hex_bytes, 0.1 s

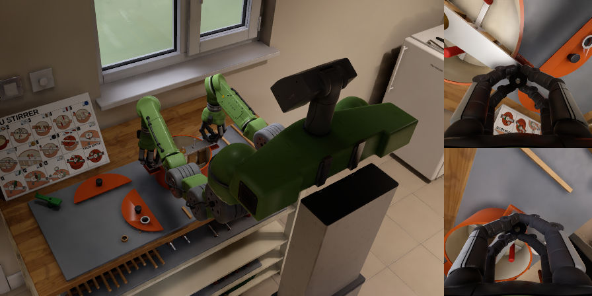R 45 1226 1477, 0 100 -1, 94 0 -35, 0, tips 20 -3 141, 18 6 142, -18 5 142, -18 -8 143. L -187 1226 1318, 0 100 0, -30 0 -95, 4, tips 19 11 147, 18 -9 145, -18 -10 146, -18 9 145. Base. Camera 1367, 4 65 76, 100 -7 0

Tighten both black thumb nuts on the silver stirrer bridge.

8008008007F57FBADBFFF800800800800800800800800800800800800800800800800800AD1FFF8017EE7FD800800800800800800800800800800800800
